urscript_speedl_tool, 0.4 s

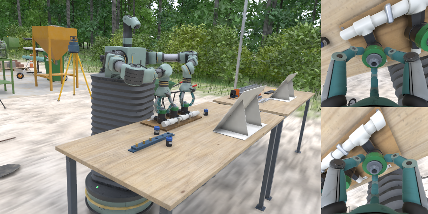R 31 391 1498, 0 100 0, -98 0 21, 53, tips 0 -34 146, 30 17 146, -29 19 146. L 190 390 1703, 0 100 0, -50 0 -87, 53, tips 0 34 146, 30 -17 146, -30 -18 146. Base. Camera 484, 1 24 97, 100 -6 0

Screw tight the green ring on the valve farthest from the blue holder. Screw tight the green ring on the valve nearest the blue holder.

speedl(in_tool([0.000, 0.000, -0.001, -0.01, 0.00, 2.24]), a=5) # right
rq_move(188) # right
set_thumb([0.000, 0.007, -0.003]) # right
set_index([-0.009, -0.003, -0.005]) # right
set_middle([0.005, -0.005, -0.003]) # right
speedl(in_tool([-0.001, -0.001, 0.001, 0.01, 0.01, 2.23]), a=5) # left
rq_move(187) # left
set_thumb([0.000, 0.000, 0.000]) # left
set_index([0.000, 0.000, 0.000]) # left
set_middle([0.000, 0.000, 0.000]) # left
set_base([0.000, 0.000, 0.000])
